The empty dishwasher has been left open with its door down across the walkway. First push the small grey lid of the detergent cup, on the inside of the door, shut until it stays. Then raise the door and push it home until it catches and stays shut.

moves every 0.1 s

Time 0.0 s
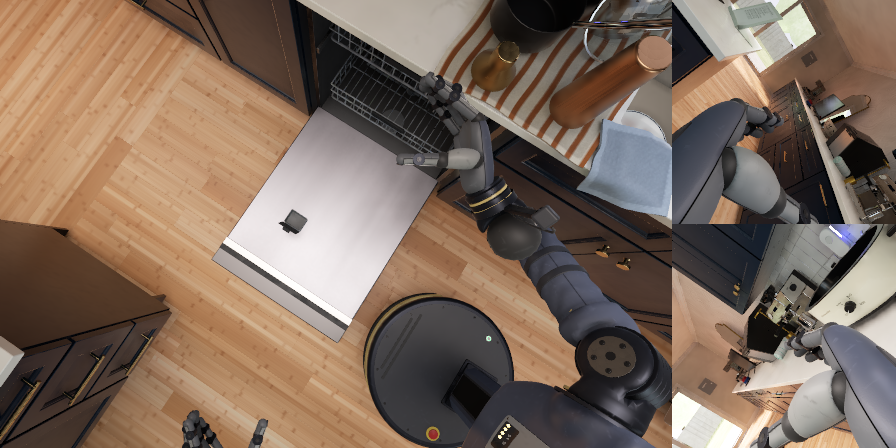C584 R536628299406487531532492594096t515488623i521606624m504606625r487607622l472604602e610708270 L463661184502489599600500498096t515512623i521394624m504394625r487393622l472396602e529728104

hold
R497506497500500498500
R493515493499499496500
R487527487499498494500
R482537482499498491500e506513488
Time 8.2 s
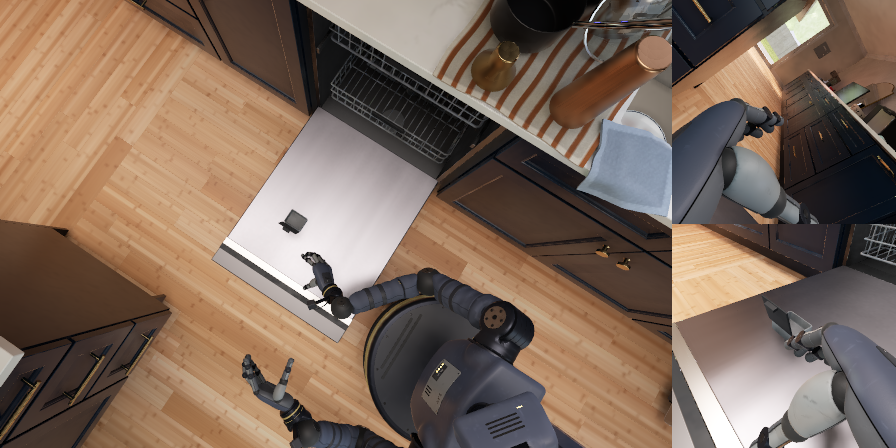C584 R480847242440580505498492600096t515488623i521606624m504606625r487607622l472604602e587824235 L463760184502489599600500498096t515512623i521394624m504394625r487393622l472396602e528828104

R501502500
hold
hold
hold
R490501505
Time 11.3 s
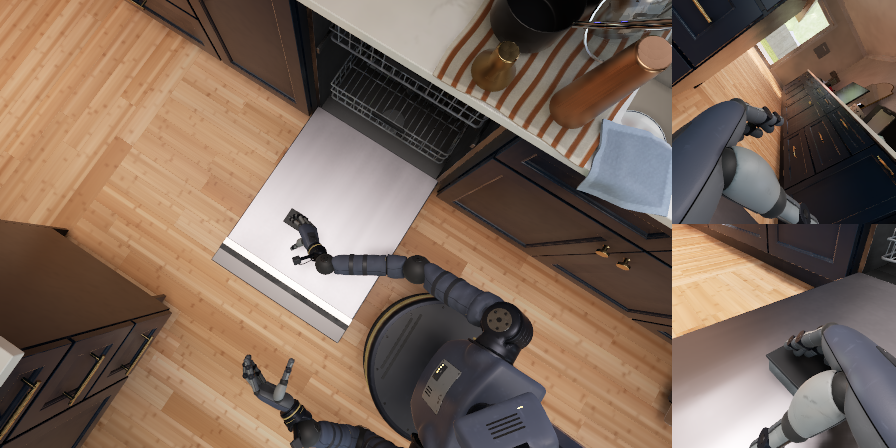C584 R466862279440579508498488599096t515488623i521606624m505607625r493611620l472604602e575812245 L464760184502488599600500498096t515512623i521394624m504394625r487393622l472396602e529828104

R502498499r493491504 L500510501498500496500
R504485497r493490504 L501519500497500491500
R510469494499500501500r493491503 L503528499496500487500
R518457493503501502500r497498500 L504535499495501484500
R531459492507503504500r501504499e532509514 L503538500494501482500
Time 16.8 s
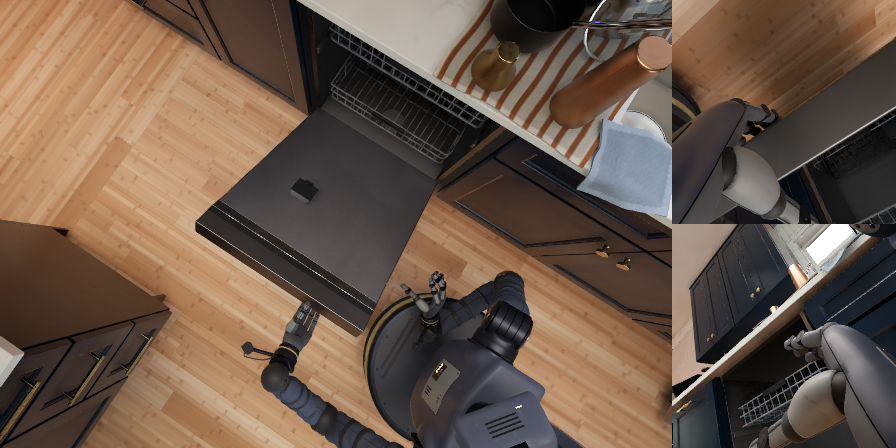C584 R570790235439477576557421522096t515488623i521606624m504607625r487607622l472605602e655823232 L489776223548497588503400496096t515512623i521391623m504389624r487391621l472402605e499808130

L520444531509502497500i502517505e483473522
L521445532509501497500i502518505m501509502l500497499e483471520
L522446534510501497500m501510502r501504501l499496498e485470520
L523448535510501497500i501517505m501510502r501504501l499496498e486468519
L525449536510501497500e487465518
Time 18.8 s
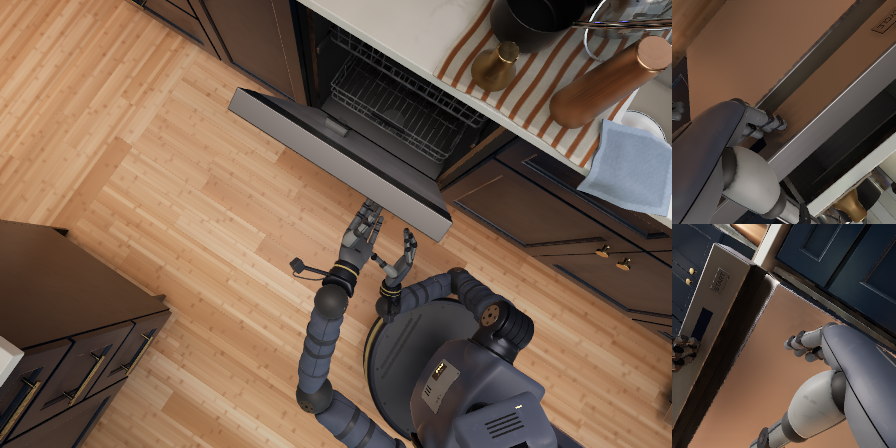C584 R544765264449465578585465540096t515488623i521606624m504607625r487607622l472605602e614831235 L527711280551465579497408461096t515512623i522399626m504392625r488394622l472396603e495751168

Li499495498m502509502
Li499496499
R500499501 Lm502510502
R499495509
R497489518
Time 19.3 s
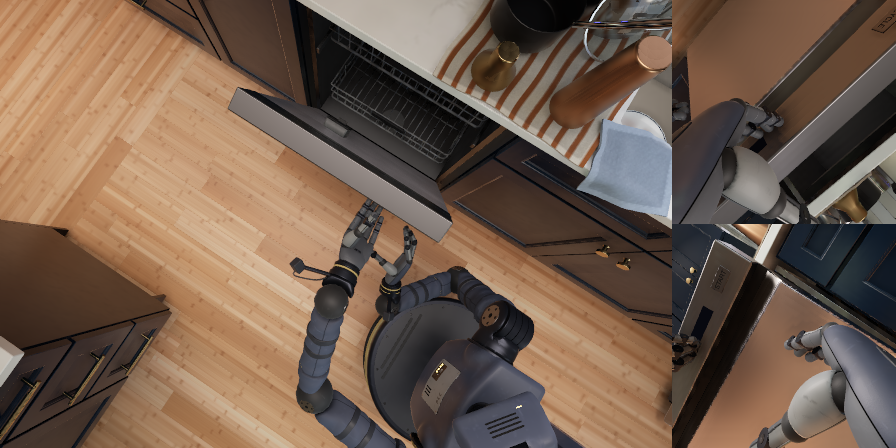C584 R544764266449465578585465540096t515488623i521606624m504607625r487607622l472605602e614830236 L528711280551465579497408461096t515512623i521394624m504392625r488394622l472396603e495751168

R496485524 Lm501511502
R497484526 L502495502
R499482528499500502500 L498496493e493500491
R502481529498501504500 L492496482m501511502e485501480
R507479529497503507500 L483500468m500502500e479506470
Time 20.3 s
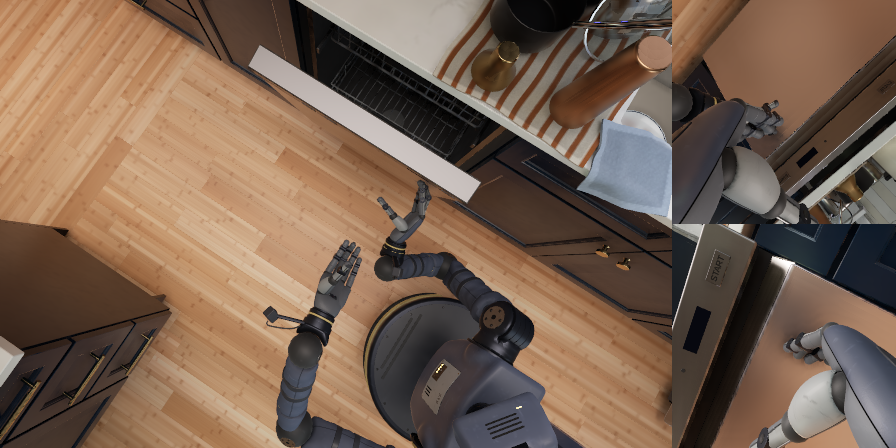C584 R552744298466464587594492534096t515488623i521603625m504603625r487604622l472605602e600822248 L513711253550462578496409458096t515512623i521394624m504394626r488394622l472396603e481756145

R522481538494504512500m500508499r500508498e484487516 L494501489
R522482538494504512500i501507497m500508499r500508498e486485517
R522484536494504511500m501508499e487485516
R521486533495504510500m501509499r500507498
R518489528495503508500i500506498r500507498
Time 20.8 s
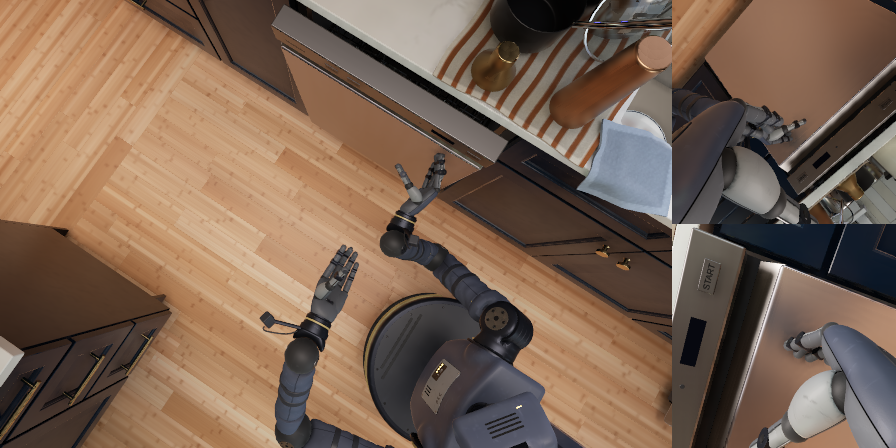C584 R562736315480469593595516526096t515488623i521605624m504604626r488607622l472605602e590815255 L512712251550462578496409458096t515512623i521394624m504394625r488394622l472396603e481758143

R516491524496503507500 L501499500
R514493520497503505500i500506498m501509498
R512495517497502504500m501509498
R511497514498501503500m501509498r500503498
R510498513499501502500r500502499
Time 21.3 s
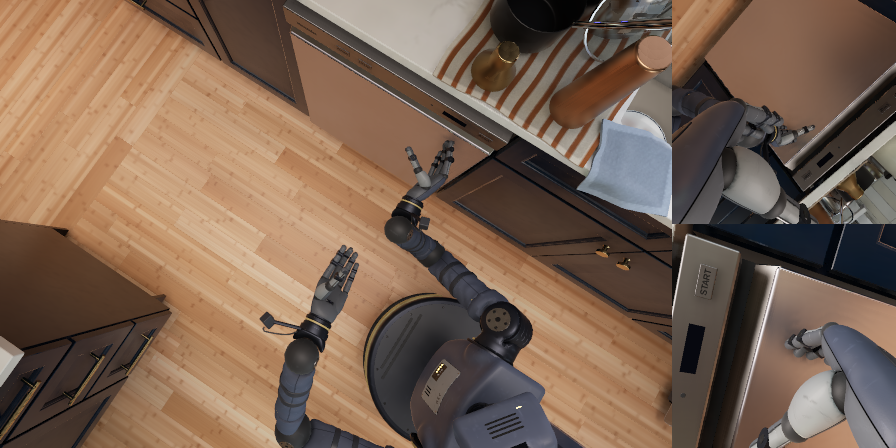C584 R567733323486473595594526521096t515488623i521606624m504605625r488610620l472605602e586810258 L512711251550462578496409458096t515512623i521394624m504394625r488394622l472396603e481757143

R510499514499501502500i500504498r500501499
R510499515i501504498m501510498
R511499516499499500500i501505498r499500500e509497509 L501500502
R512499518i501505499r500500501
R512499519500498500500i501506498m500512498r500500501 L502500502
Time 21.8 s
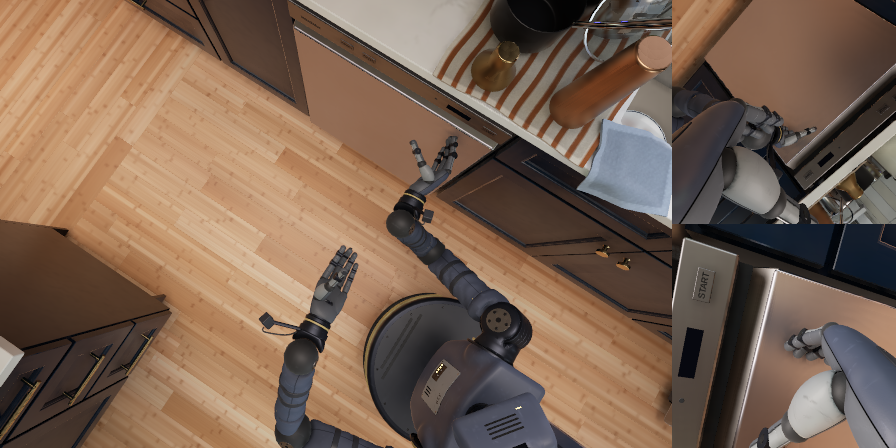C584 R570732326489474596594529518096t515488623i521604624m504604625r487609621l472605602e585808260 L512711251550462577496409458096t515512623i521394624m504394625r488394622l472396603e481757143

R511500518500498500500r500499500
R509500515m500513498
R508501513501498499500m500514497
Ri502507498m500515497
Ri502505498m501516497r500500501
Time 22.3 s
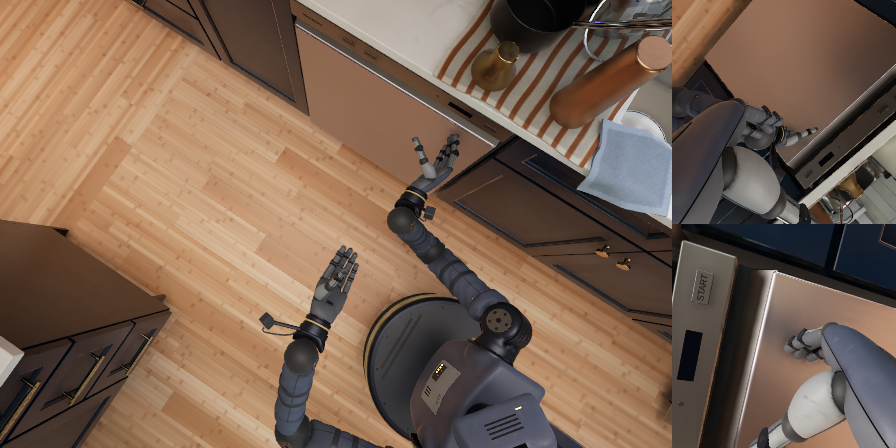C584 R571732327491475596594530516096t515488623i520602625m504603626r487607621l472605602e585807261 L512711251550462577496409458096t515512623i521394624m504394625r488394622l472396603e481757143

Rm501517497
R506501512i502505498m501518496
Ri502504499m500519496r500501500 L502501503
Ri501502500m500520496 L503501504
Ri501500501m500521496
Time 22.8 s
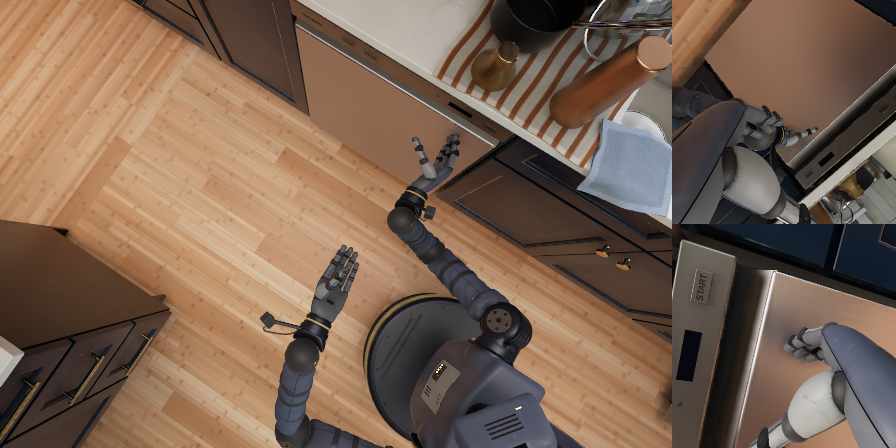C584 R571732327491475596594530516096t515488623i521602625m504602626r488606622l472605602e585807261 L512711251550462577496409458096t515512623i521394624m504394625r488394622l472396603e481757143

Ri501499501r500502499 L502500503
R507501512i501497501m500522495
Rm500523495
R506501511
R501503505i500498500m499525494r500503499
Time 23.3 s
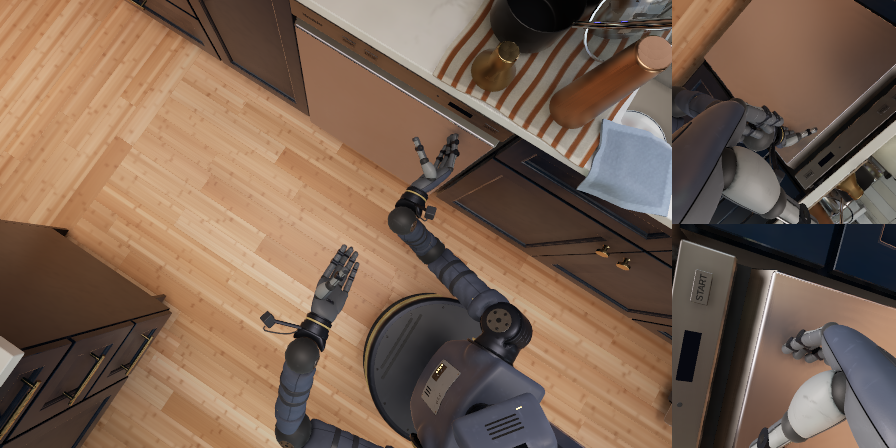C584 R571732327491475596594530517096t515488623i522599626m504602625r488606622l472605602e585807261 L512711252550462577496409458096t515512623i521394624m504394625r488394622l472396603e481757143

R496507497i500503499m499526494
R489511485i500506499m499526494r500501500
R483514473i500507499m498520494r500499501e499512485
R477514466m499497501e495512482
R475514463i499501500m500485505e492510480
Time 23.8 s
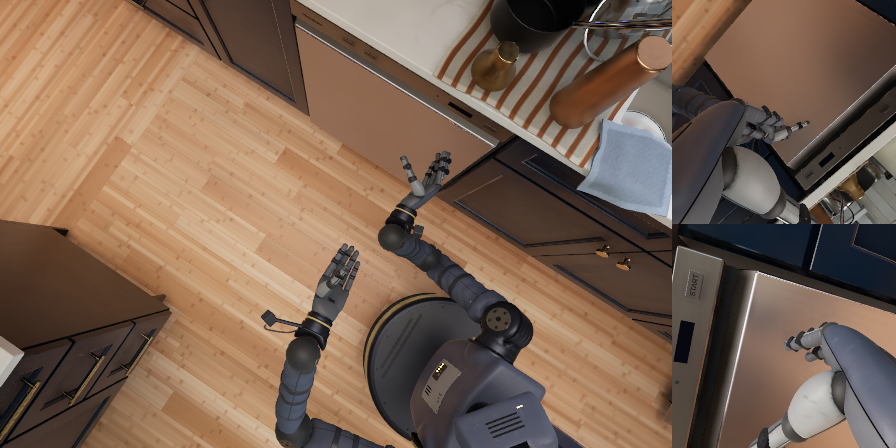C584 R563738315488474596594529519096t515488623i522604625m503623621r488607622l472605602e583811255 L513712252551462578496409458096t515512623i521394624m504394625r488394622l472396603e481757144

R476514465m501482505
R479512469m501487503
R484510476m500493501
R490506484
R495503492
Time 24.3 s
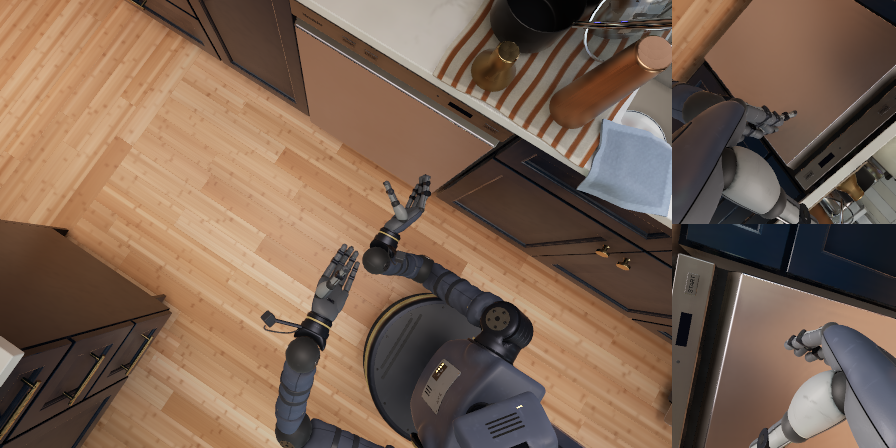C584 R554743302488474596594529519096t515488623i521606624m504607625r488607622l472605602e579815246 L513711252550462578496409458096t515512623i521394624m504394625r488394622l472396603e481757143

R499501498
hold
hold
hold
hold
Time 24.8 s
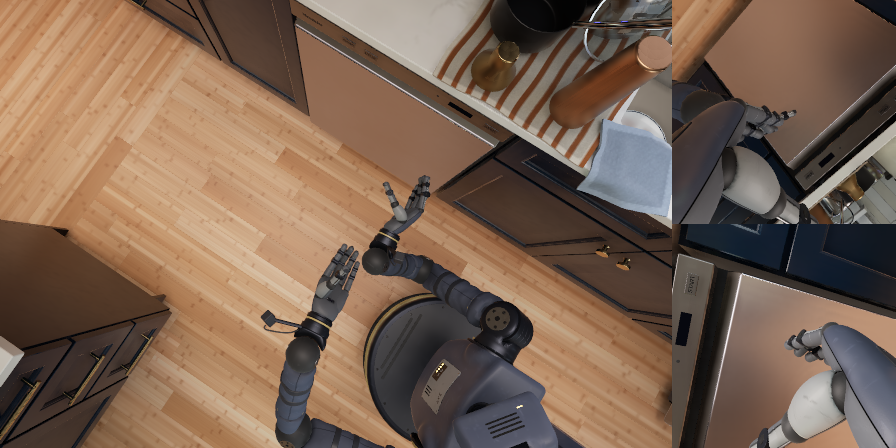C584 R554743302488474596594529519096t515488623i521606624m504607625r488607622l472605602e579815245 L513711252550462578496409458096t515512623i521394624m504394625r488394622l472396603e481757143

hold
hold
hold
hold
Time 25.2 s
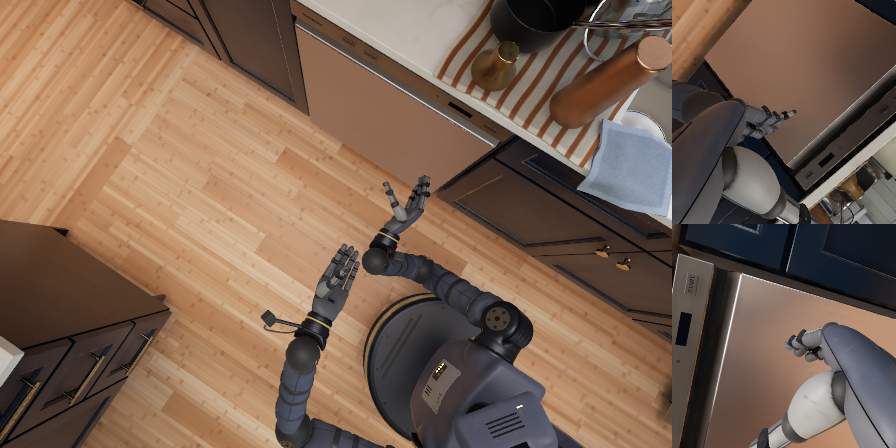C584 R554743302488474596594529519096t515488623i521606624m504607625r488607622l472605602e579815245 L513711252551462578496409458096t515512623i521394624m504394625r488394622l472396603e481757143

hold
hold
hold
hold
hold
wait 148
done
